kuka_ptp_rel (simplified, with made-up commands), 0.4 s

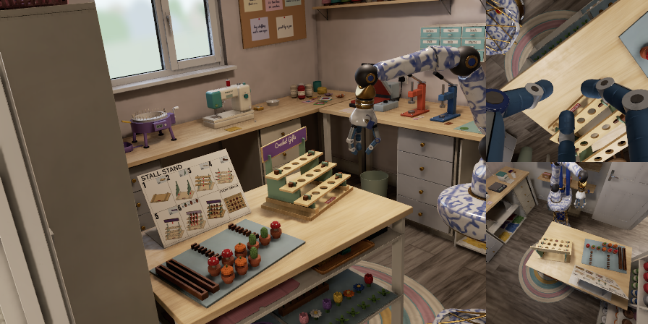R joints -35 16 10 82 -6 78 37, 414 314 1148, 9 1 -100, 98 16 9, 34, tips 0 -25 146, 22 13 146, -22 12 147. Torso joints 536. Base. Camera -241 1674 1661, 62 -71 -33, -77 -63 -10

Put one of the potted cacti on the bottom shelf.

GRIP(33.9)
SET_base({forward 4.1, left 56.7, turn_left -9.64})
